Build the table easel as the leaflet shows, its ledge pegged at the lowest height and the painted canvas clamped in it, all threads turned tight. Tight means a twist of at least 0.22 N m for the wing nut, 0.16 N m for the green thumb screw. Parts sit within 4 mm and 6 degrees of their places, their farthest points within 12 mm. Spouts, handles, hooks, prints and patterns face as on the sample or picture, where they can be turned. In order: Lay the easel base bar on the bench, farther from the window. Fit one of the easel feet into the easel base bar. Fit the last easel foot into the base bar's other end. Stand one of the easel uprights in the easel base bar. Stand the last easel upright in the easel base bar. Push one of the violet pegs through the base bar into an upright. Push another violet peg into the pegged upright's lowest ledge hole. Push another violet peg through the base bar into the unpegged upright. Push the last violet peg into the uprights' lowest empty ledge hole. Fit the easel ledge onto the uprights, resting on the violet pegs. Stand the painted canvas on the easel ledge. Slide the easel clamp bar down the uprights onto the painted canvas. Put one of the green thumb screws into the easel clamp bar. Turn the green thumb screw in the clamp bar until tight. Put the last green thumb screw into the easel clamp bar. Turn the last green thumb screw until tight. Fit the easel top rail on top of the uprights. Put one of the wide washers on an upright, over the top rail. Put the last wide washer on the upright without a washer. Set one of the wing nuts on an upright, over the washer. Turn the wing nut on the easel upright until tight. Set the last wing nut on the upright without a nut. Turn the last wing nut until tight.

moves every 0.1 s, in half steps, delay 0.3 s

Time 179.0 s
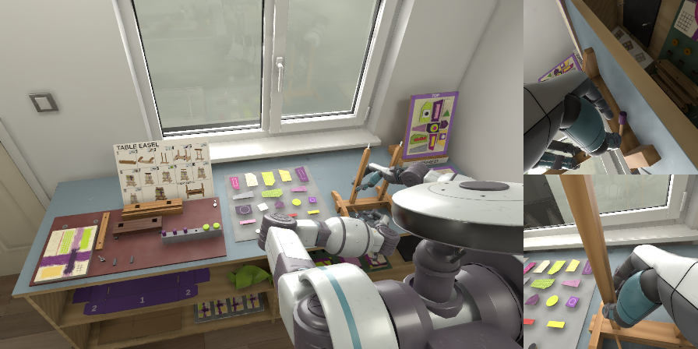C541 R607740508436577496492499600013t520540653i530573655m505574654e721693399 L614768488450532580414485452015t521467653i523417655m509446593e512708413

L510504501503488490500
Rt508528490m501491497 L510502501503488488500e520512495
L510502501503490490500
L508502500503490490500
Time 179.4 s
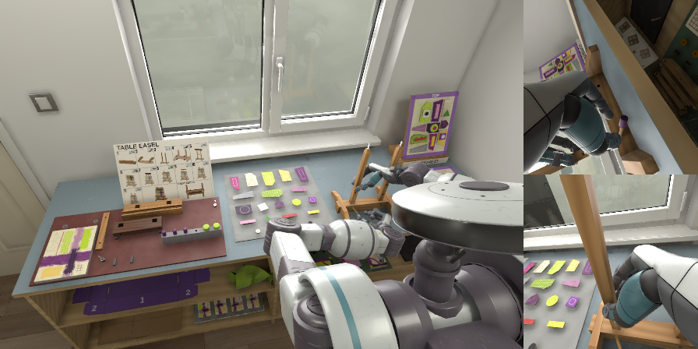C541 R607740508436577496492499600013t520540653i530573655m505574654e721693399 L616768488445535576418492443015t521467653i523417655m509446593e517713411

L506500500502490492500e517526484
L504500499
L502502501502498499500
hold
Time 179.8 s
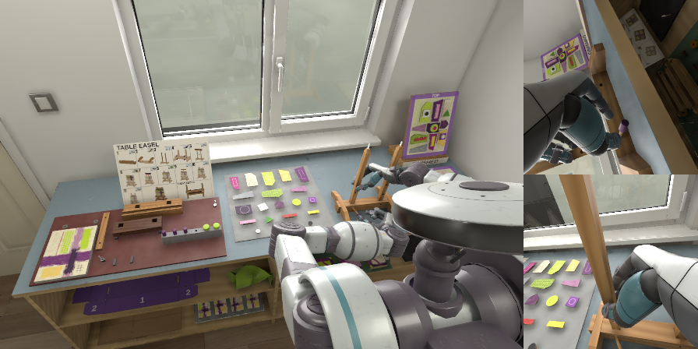C541 R607740508436577496492499600013t521540653i530573655m506574654e721693399 L618768488442537572422499438015t521467653i523417655m509446593e520714410

L500502500
Lt500501500
L497506503t500498500i500502500e500508494
L493514511501500502500m500500499e502518486
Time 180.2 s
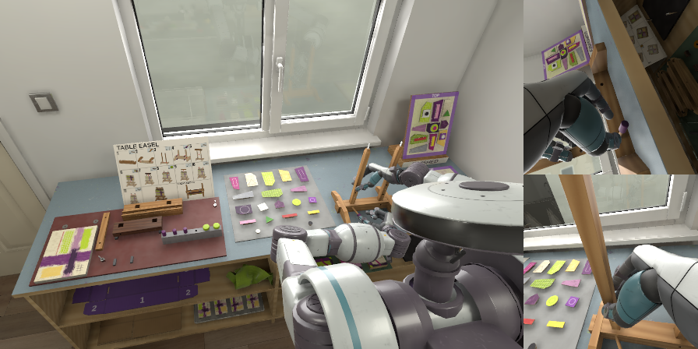C541 R607740508436577496492499600013t521540653i530573655m506574654e721693399 L618769488441537572423500436015t521467653i523417655m509446593e521717408

L488520515503498503500t500501500i499499500m499500500e503524482
L488522515505498503500t500499500i500501500e503524482
L490520514t500497500i500503500e499518487
L491518510t500501500i500499500
Rt508529490 L494510509t500499500i500501500
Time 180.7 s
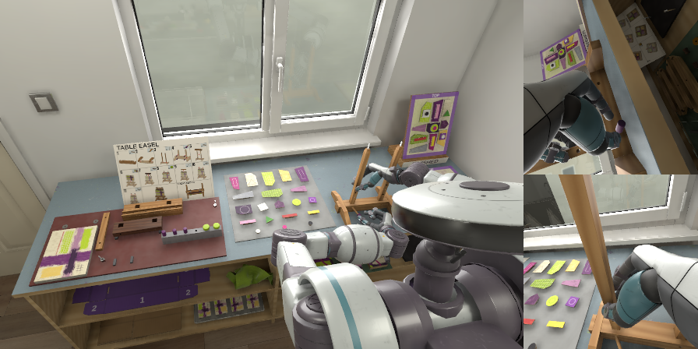C541 R607740508436577496492499600013t521540653i530573655m506574654e721693399 L617771490440536572423500436013t521466653i523418655m509446592e522720406

Lt500497499i500504499m501500499
L500500500t500501500i500499500m501500500
Lt500501500i500499500
Lt500498500i500502500m500500499
